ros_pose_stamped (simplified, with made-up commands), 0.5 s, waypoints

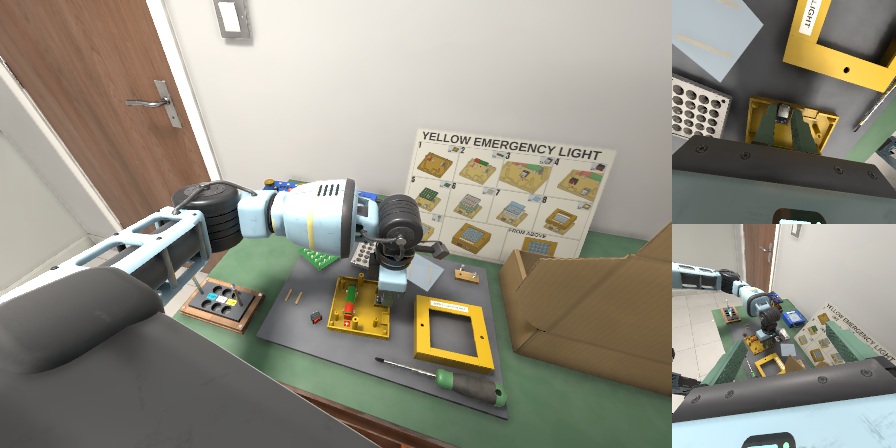R 376 -186 1349, 41 84 -35, 88 -25 41, 110. L 471 88 929, 2 -4 -100, -96 -29 -1, 21. Base. Camera 129 39 1417, 67 35 -66, 46 -89 0
right_pose: {position: {x: 0.3756, y: -0.1857, z: 1.3494}, orientation: {x: -0.581, y: -0.582, z: -0.538, w: 0.187}}
right_gripper: {position: 0.1100}
left_pose: {position: {x: 0.4711, y: 0.0883, z: 0.9295}, orientation: {x: 0.803, y: -0.595, z: 0.019, w: 0.008}}
left_gripper: {position: 0.0214}
base: {forward: 0.0000, left: 0.0000, turn_left: 0.000}

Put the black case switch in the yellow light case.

left_pose: {position: {x: 0.4420, y: 0.1463, z: 0.9592}, orientation: {x: 0.697, y: -0.717, z: 0.026, w: 0.021}}
left_gripper: {position: 0.0274}
